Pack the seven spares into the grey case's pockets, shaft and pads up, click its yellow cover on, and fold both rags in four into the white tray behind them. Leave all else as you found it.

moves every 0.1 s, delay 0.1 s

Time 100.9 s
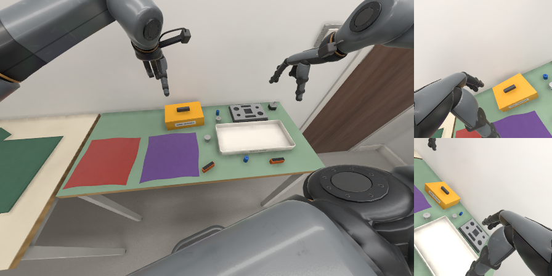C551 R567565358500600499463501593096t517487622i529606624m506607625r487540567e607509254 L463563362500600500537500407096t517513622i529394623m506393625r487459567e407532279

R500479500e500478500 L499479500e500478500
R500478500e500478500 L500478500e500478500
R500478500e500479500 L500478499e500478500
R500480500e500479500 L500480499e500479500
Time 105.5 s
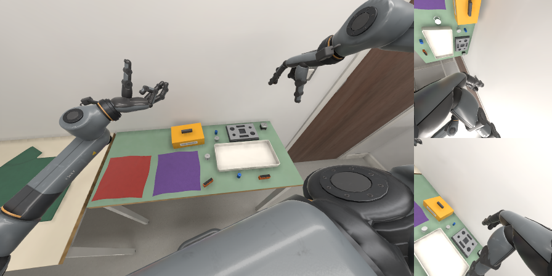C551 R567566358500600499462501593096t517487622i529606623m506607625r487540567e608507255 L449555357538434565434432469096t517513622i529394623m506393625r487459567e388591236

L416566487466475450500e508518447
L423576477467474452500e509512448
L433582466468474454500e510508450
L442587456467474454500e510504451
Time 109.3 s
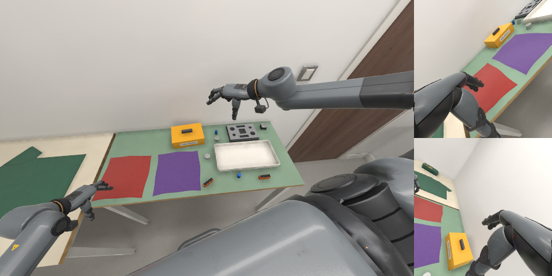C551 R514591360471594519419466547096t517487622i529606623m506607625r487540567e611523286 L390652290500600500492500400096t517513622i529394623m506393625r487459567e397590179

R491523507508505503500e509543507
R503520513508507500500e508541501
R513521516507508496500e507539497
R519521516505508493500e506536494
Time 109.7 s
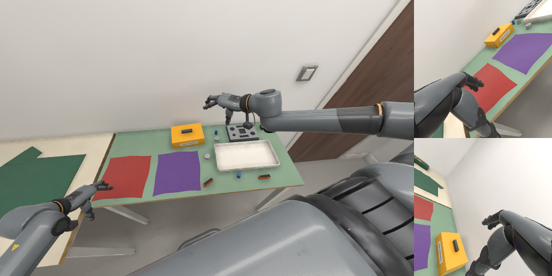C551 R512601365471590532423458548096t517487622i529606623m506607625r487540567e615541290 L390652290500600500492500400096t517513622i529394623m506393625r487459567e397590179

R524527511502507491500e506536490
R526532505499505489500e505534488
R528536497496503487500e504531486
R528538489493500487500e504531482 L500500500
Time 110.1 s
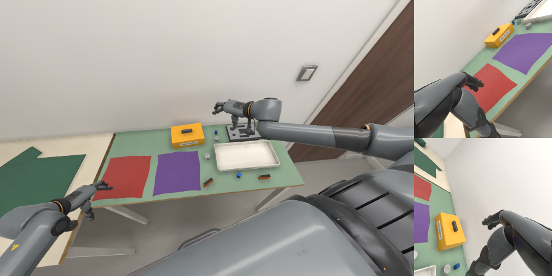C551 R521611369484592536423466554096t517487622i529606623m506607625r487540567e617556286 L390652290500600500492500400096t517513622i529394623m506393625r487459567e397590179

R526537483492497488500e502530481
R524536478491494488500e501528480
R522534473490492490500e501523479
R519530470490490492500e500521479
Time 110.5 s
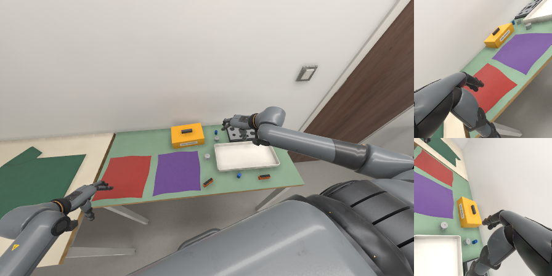C551 R534630360501597523415489552096t517487622i529606623m506607625r487540567e618569278 L390652290500600500492500400096t517513622i529394623m506393625r487459567e397590179

R516527468490489494500e499519479
R512522468490488496500e498518480
R510518469491488498500e498514481
R508515471493488500500e498511482
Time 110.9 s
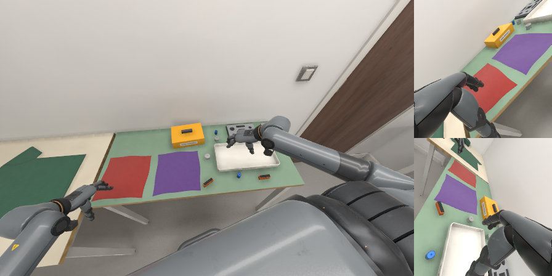C551 R541641346506599509407502537096t517487622i529606623m506607625r487540567e618577268 L390652290500600500492500400096t517513622i529394623m506393625r487459567e397590179

R506511473494489501500e498510483
R504508476495490502500e498509485
R503506481496492502500e498506488
R502505484497493502500e498505491
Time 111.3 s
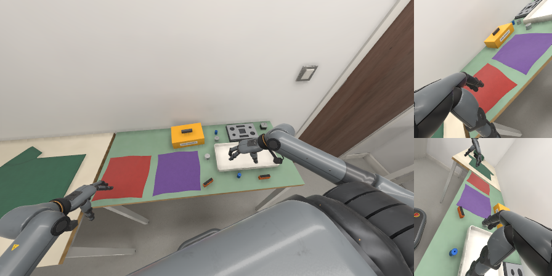C551 R543645334502600502402502522096t517487622i529606623m506607625r487540567e617582260 L390652290500600500492500400096t517513622i529394623m506393625r487459567e397590179

R501503488498495502500e498504493
R501502493498496501500e499503496
R500500497
R500500499
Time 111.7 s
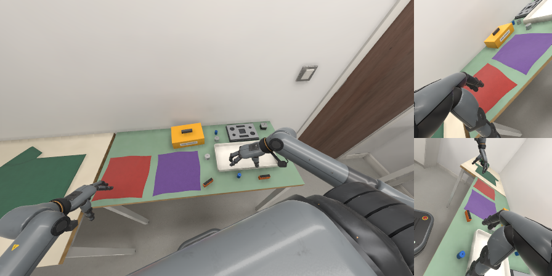C551 R544646330500600499401500515096t517487622i529606623m506607625r487540567e617584257 L390652290500600500492500400096t517513622i529394623m506393625r487459567e397590179

hold
hold
R500510501t500502501i500498501m500498500
R500522502501501501500t500507502i499493501m500492500
R501533502t500511501i499489501m500488500
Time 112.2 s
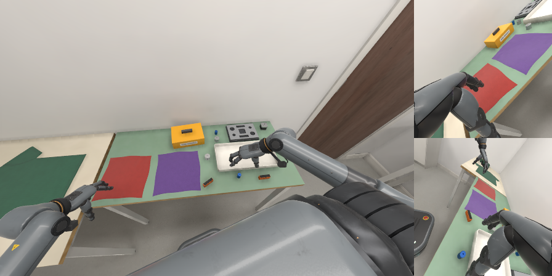C551 R544648330500600499401500514096t517488622i529606624m506607625r487540567e616584257 L390652290500600500492500400096t517513622i529394623m506393625r487459567e397590179

R501539501t500510501i499488500m500488500
R500538500t500512500i499489500m500488500
R500533500t500512500i499488500m500488500
R500525500t500511500i499488500m500488500
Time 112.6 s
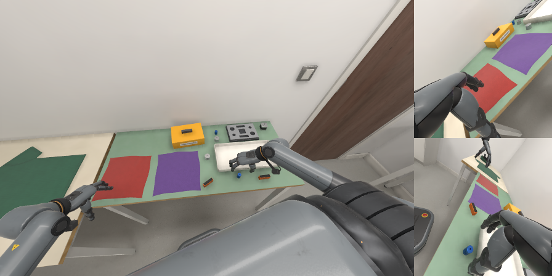C551 R544663330499600499401499515074t517501624i528590625m506592625r487540567e613590258 L390652290500600500492500400096t517513622i529394623m506393625r487459567e397590179

R500517499t500511500i499489500m500488500
R500508500t500511500i499488500m500488500
R500503500t500510500i500495500m500495500
Rt500508500i500495500m500495500
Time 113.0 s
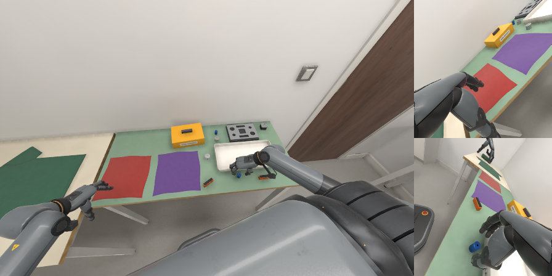C551 R544672330499600500401499515044t517515624i526575625m506576625r487540567e611593258 L390652290500600500492500400096t517513622i529394623m506393625r487459567e397590179

Rt500504499i500496499m500496499r500500499
Rt499500500i500498500m500497500
Rt500503500i500498500m500498500
Rt501512498i500494499m500495499r500500498
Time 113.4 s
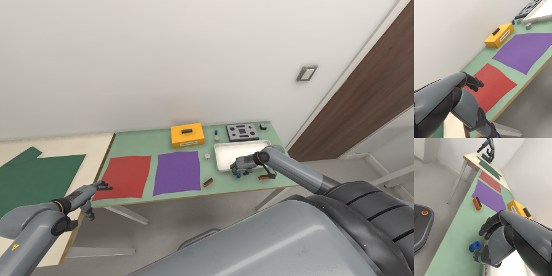C551 R544672330499600500401499515032t517522623i526570624m506571624r487540566e611593258 L390652290500600500492500400096t517513622i529394623m506393625r487459567e397590179

Rt500501500i500501500m500501500r500500501
Rm500502500r500500501
hold
Ri500501500
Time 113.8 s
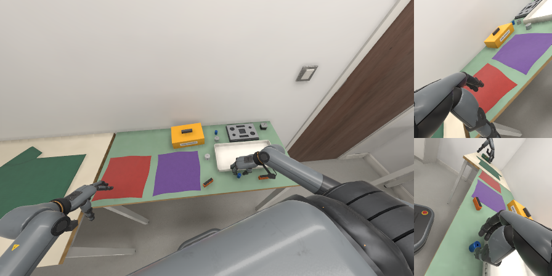C551 R544672330499600500401499515026t517527623i525569624m506569624r487540566e611593258 L390652290500600500492500400096t517513622i529394623m506393625r487459567e397590179

hold
R500503500500500499500
R500507500
R499510500
R499511499500499500500t500501500
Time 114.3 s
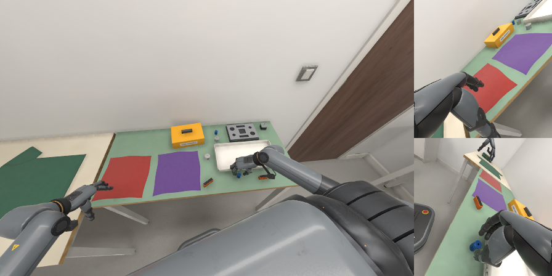C551 R544673330500600500401500515031t517523624i526571624m506571624r487540567e610594259 L390652290500600500492500400096t517513622i529394623m506393625r487459567e397590179

R500509499t500505500i500496500m500496500
R500506500
R500504500t500505500i500496500m500496500
R500502500t500504500i500496500m500496500
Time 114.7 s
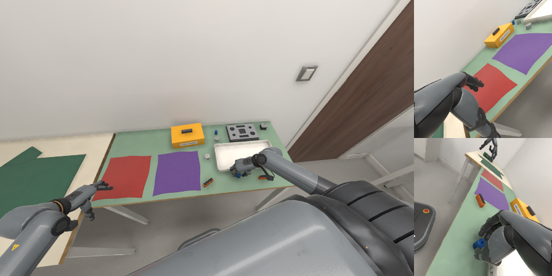C551 R544677330500600500401500514025t517527624i525568624m506568624r487540567e609595259 L390652290500600500492500400096t517513622i529394623m506393625r487459567e397590179

Rt500504500i500496500m500496500
Rt500504500i500496500m500496500
Rt500504500i500496500m500496500
Rt500499500i500501500m500496500
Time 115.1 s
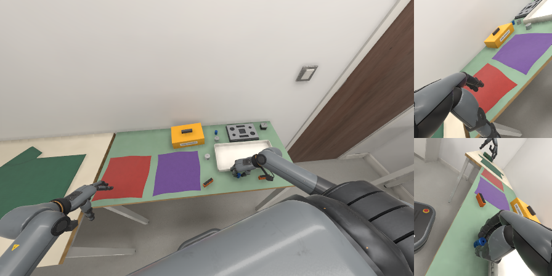C551 R544678330500600500401500514016t517531624i525564625m506563624r487540567e609596259 L390652290500600500492500400096t517513622i529394623m506393625r487459567e397590179

Ri500501500m500495500
Rt501507498i500496499m500499499
Rt501515496i499493498m500497498r500500497
hold
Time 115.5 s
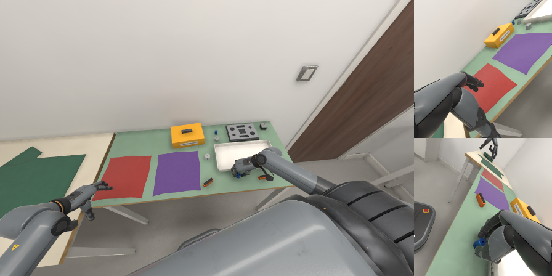C551 R544678330500600500401500514014t517531624i525563625m506560625r487540567e609596259 L390652290500600500492500400096t517513622i529394623m506393625r487459567e397590179

Rt501514496i499493498m500495498r500500497
R500492501500501500500i499492498r500500497
R500480503t502514496r500500497
R500472512500505500500m500494497r500500497
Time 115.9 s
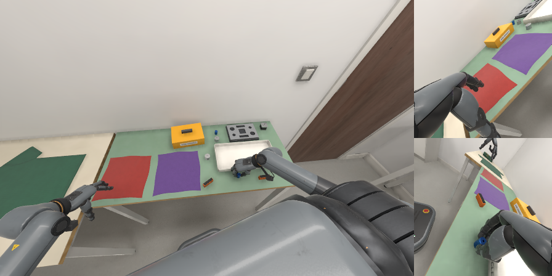C551 R544676330500600500401500515012t516534623i525563625m506561624r487540563e610595259 L390652290500600500492500400096t517513622i529394623m506393625r487459567e397590179

R500469525500511500500t502514495i499491497r500500497
R501475535501514500500
R501485541501516501500t502515495r500501498
R501494543500518501500r500501498
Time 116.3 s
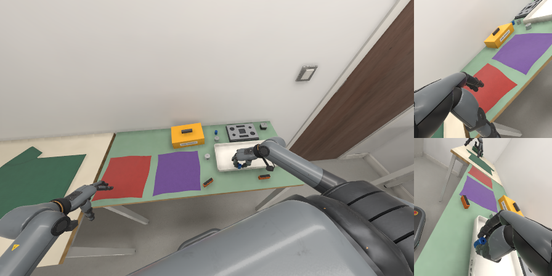C551 R544664340500600500404500528011t516534623i525562625m506561624r487540559e610594262 L390652290500600500492500400096t517513622i529394623m506393625r487459567e397590179

R501498544501518500500t502516494i499491497m500493497
R501499543501518500500t503518494i499489497r500501499
R501499542501518501500
R501500542501518501500r500501499
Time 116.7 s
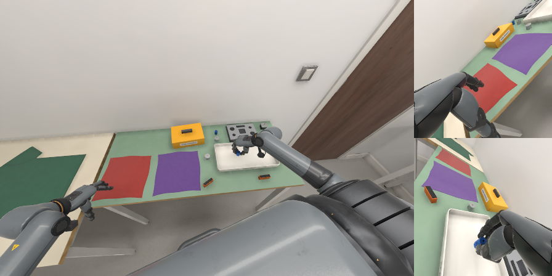C551 R544663359500600500415499553011t516534623i525562625m506560624r487542557e605599270 L390652290500600500492500400096t517513622i529394623m506393625r487459567e397590179

R501500543501518500500i499489496
R501500543501518500500
R501500543501518500500
R501502542502517500500
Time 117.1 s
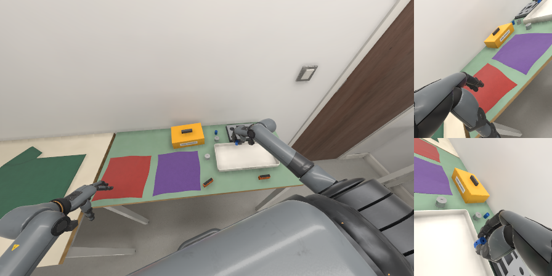C551 R545663378499600501433499574011t517534623i525562625m506560624r486542556e596604279 L390652290500600500492500400096t517513622i529394623m506393625r487459567e397590179

R501503542502517500500
R501505538501517500500
R500508533501514499500
R500512523501510499500
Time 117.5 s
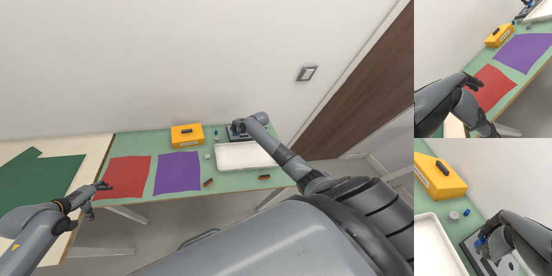C551 R545664396498600502454498589011t517534623i525562625m506560624r486542556e585607290 L390652290500600500492500400096t517513622i529394623m506393625r487459567e397590179

R500514513501506500500
R501511505
hold
hold
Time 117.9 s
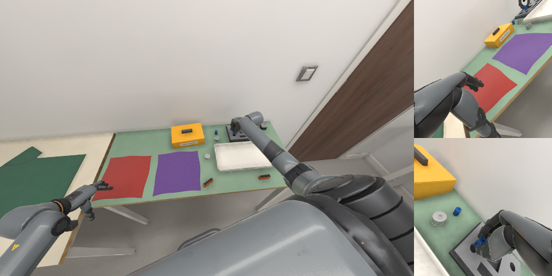C551 R545669403498600502463497593011t517534623i525562625m506560624r486542556e578608295 L390652290500600500492500400096t517513622i529394623m506393625r487459567e397590179

hold
hold
R500501499
R501503497
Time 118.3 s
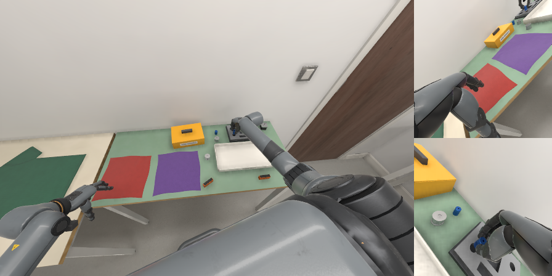C551 R545669403499600503463497593011t517534623i525562625m506560624r486542556e578608295 L390652290500600500492500400096t517513622i529394623m506393625r487459567e397590179

R501504496
R500504498501500501500
R500504499
R501505500
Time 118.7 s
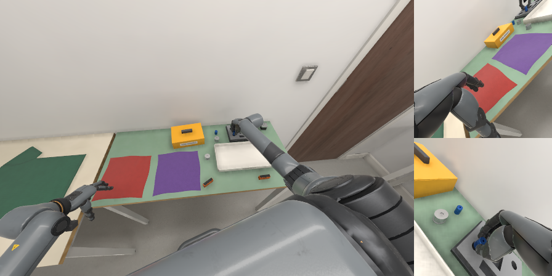C551 R545671402498600504463496593011t517534623i525562625m506560624r486542556e578609294 L390652290500600500492500400096t517513622i529394623m506393625r487459567e397590179

R500506500
R499506500
R500505500
R500504500
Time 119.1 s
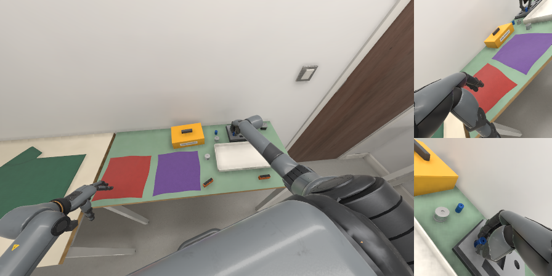C551 R545673402498600504463496593011t517534623i525562625m506560624r486542556e577609294 L390652290500600500492500400096t517513622i529394623m506393625r487459567e397590179

R500504499
hold
hold
R500500500t502517494
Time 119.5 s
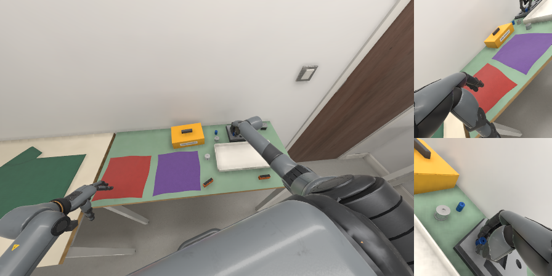C551 R545675402498600504463496593011t516534623i525562625m506560624r486542556e577609294 L390652290500600500492500400096t517513622i529394623m506393625r487459567e397590179

Rt501508498i500495499m500497499
Rt500499500i500501500m500501500
hold
Rt500499500i500501500m500501500
Rt500498500i500502500m500502500
Rt500497500i500503500m500503500
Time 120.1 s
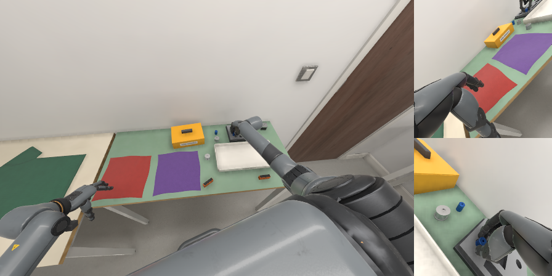C551 R545675402498600504463496593015t516532623i525564625m506562624r486542556e577609294 L390652290500600500492500400096t517513622i529394623m506393625r487459567e397590179

Rt500494500i500504500m500505500r500499504
Rt501494500i500502500r500499505
Rt501494500r500500506
Rr500499506
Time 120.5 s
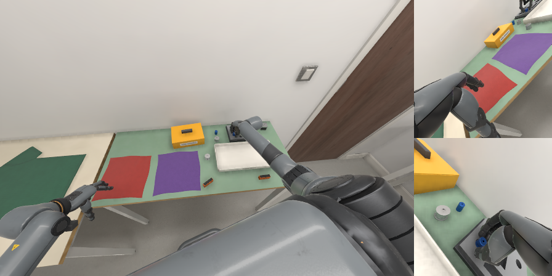C551 R545675402498600504463496593025t517526623i525568625m506567624r487541560e577609294 L390652290500600500492500400096t517513622i529394623m506393625r487459567e397590179

Rr500499505
R500499500
R499493498500499500500
R497484494i500502499m500502500r500500501
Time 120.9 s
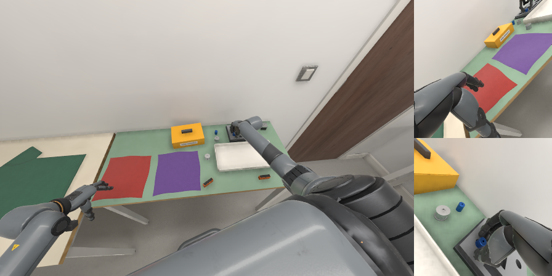C551 R545674402498600504463496593028t517524623i525568625m506568624r487541566e577609294 L390652290500600500492500400096t517513622i529394623m506393625r487459567e397590179

R490480482499498500500
R482483468499497499500i500502500
R477488458500496499500
R475494455499496500500t500501500
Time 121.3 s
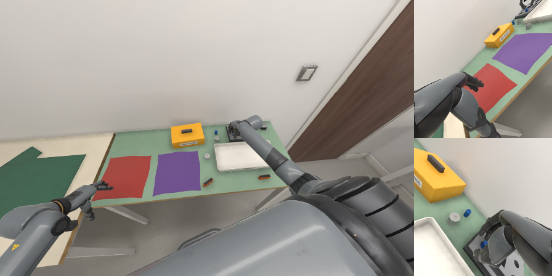C551 R540667392499600503460497591030t517523623i526570624m506569624r487541567e581611287 L390652290500600500492500400096t517513622i529394623m506393625r487459567e397590179

R474499453499495500500
R474501454499495500500
R473501453499495500500
R473500454499495500500
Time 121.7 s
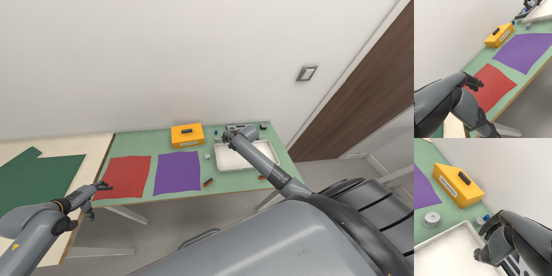C551 R529666372499600503454497589029t517524623i526570625m506570624r487541567e584615273 L390652290500600500492500400096t517513622i529394623m506393625r487459567e397590179

R474500453499495499500
R474501453499495499500
R474501454499496500500
R474501454499495500500
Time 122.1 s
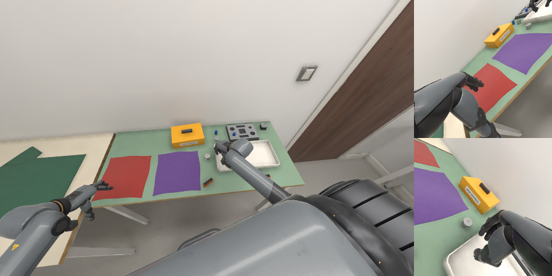C551 R518666351500600502447498585029t517524623i526570625m506570624r487541567e584617260 L390652290500600500492500400096t517513622i529394623m506393625r487459567e397590179

R474501453499495500500
R474502453499495500500
R476505457499496500500
R480508464499496499500
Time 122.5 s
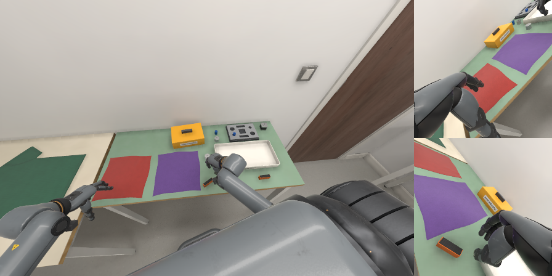C551 R507666331500600501442499581029t517524623i526570625m506570624r487541567e582617247 L390652290500600500492500400096t517513622i529394623m506393625r487459567e397590179

R486512475
R492515486499498500500
R496512493
hold
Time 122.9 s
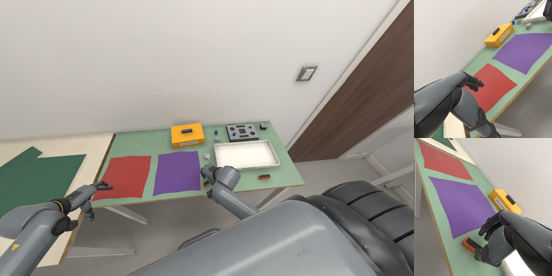C551 R501671321500600500439500579029t517524623i526570625m506570624r487541567e580617240 L390652290500600500492500400096t517513622i529394623m506393625r487459567e397590179

hold
R501501500
R500505501500501500500
R500509501
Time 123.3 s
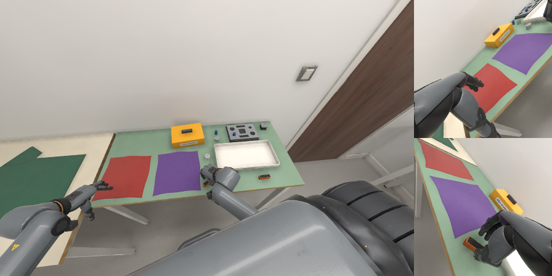C551 R501672321500600500439500579029t517524623i526570625m506570624r487541567e580617240 L390652290500600500492500400096t517513622i529394623m506393625r487459567e397590179

R500511501
R501512500t500502500i500497500m500498500
R500509500t500504500i500495500m500496500
R500506500i500495500m500496500
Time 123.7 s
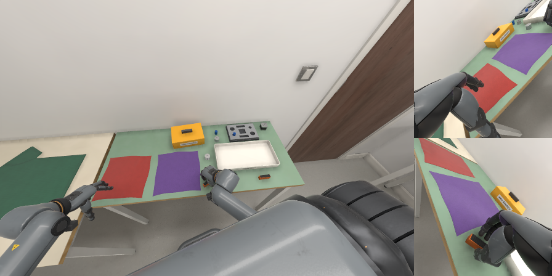C551 R501677321500600500439500580027t517525623i525568625m506568624r487541567e579617240 L390652290500600500492500400096t517513622i529394623m506393625r487459567e397590179

R500503500t499503500i500495500m500496500
Rt499503500i500495500m500496500
Rt500503500i500495500m500496500
Rt500503500i499495500m500496500
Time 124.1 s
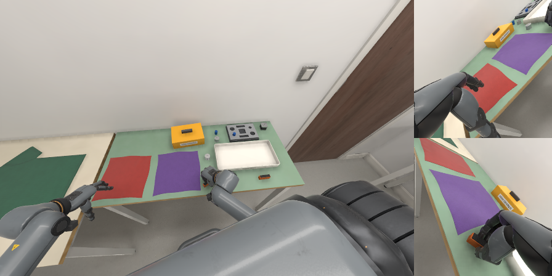C551 R501678321500600500439500580017t517529623i525562625m506563624r487541567e579617240 L390652290500600500492500400096t517513622i529394623m506393625r487459567e397590179

Rt500504500i500495500m500496500
Rt500499500i500500499m500495500
Rt501504499i500497499m500499499
Rt502512497i499494498m500497498r500500497
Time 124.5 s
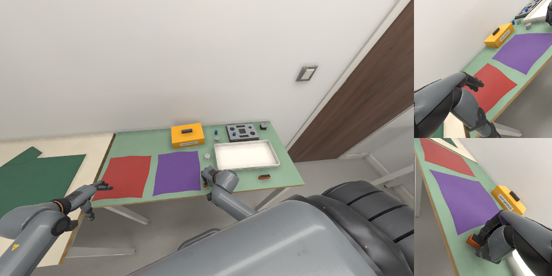C551 R501678321500600500439500580014t516529624i525560625m506559625r487541567e578617240 L390652290500600500492500400096t517513622i529394623m506393625r487459567e397590179

Rt502520494i499490497m500494497
Rt502520493m500493496r500500497
R500498500i499489496m500491496r500500497
R501488501i499488496r500500497
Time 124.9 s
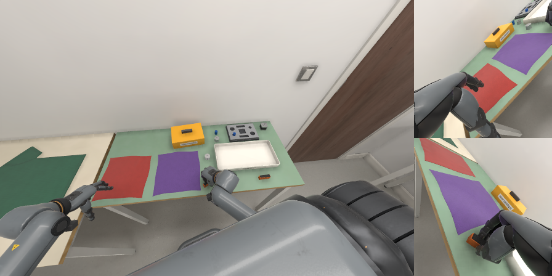C551 R501678321500600500439500580011t517532623i525559625m506560624r487541564e578617240 L390652290500600500492500400096t517513622i529394623m506393625r487459567e397590179

R503477504500501500500t502518494r500500497
R511471514500503500500r500500497
R519470525500505500500
R526478534500506500500i499489496r500501497
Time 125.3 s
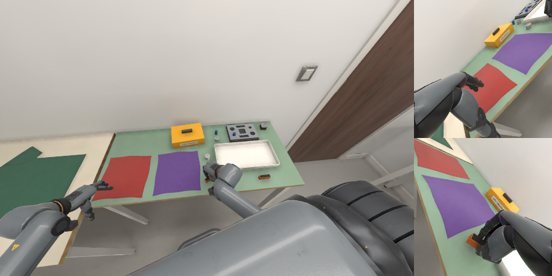C551 R505668325500600500442500581011t516532623i525559625m506559624r487541559e580617241 L390652290500600500492500400096t517513622i529394623m506393625r487459567e397590179

R531488539500507500500
R532495542500508500500
R533498542501508500500r500501499
R533500542501508500500
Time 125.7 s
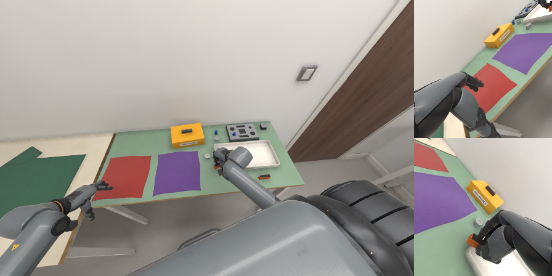C551 R518663343500600500451500587011t516532623i525559625m506559624r487542557e583617249 L390652290500600500492500400096t517513622i529394623m506393625r487459567e397590179

R532500541501508500500
R533499542501509500500
R533499541501509500500
R533499541501508500500
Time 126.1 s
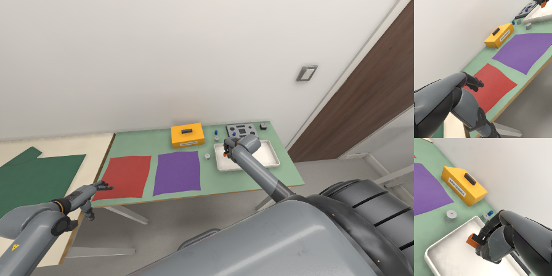C551 R532663361500600501462499593011t516532623i525559625m506559624r486542556e584616259 L390652290500600500492500400096t517513622i529394623m506393625r487459567e397590179

R533500542501508500500
R532500542501508500500
R532499541501508500500
R533500541501508500500
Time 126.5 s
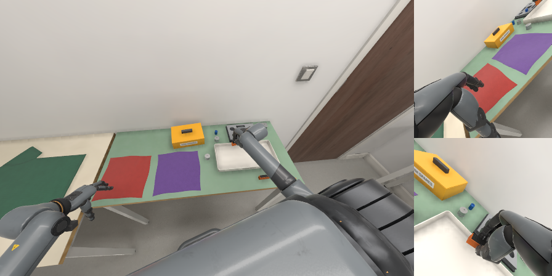C551 R546663380500600502474498596011t516532623i525559625m506559624r486542556e584615270 L390652290500600500492500400096t517513622i529394623m506393625r487459567e397590179

R531502539501508500500
R528505536501507499500
R523509529501506499500
R514512518
